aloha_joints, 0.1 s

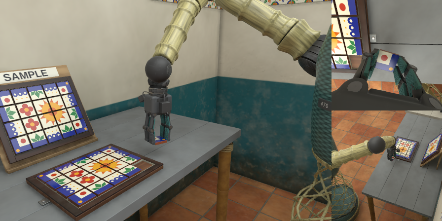R joints 131 30 33 114 -65 -47 -62, 681 -160 74, 4 4 -100, -87 -49 -5, 49. Torso joints 620. Base. Camera 722 671 410, -8 -96 -28, -100 9 -1
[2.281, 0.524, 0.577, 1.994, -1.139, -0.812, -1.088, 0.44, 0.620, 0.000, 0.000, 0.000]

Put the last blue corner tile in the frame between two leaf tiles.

[2.204, 0.450, 0.667, 1.908, -1.143, -0.821, -1.214, 0.37, 0.620, 0.000, 0.000, 0.000]
